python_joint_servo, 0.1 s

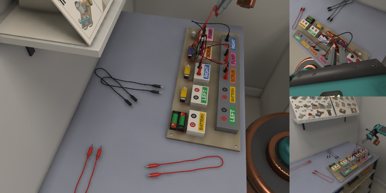R joints 55 -6 103 41 84 85, 489 -359 219, 54 37 -76, 57 -82 0, 10. Camera 797 587 852, -1 -63 -78, -100 1 0
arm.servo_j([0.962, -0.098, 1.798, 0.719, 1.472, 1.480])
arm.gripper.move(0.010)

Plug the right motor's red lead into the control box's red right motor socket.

arm.servo_j([1.050, -0.259, 1.992, 0.864, 1.206, 1.665])
arm.gripper.move(0.000)
